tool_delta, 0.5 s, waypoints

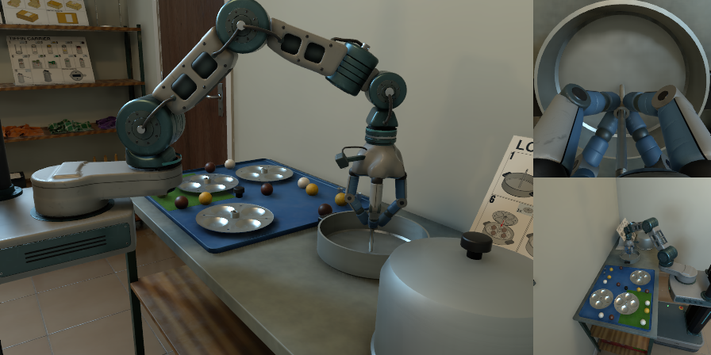R 224 340 836, 0 100 0, 25 0 97, 11, tips 0 -16 156, 15 0 157, 0 15 157, -15 0 157. Base. Camera 1243, 0 29 96, 100 -1 0

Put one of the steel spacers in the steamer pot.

R500500514500500500502t500498500i502500500m500502500r498500500 B500500500
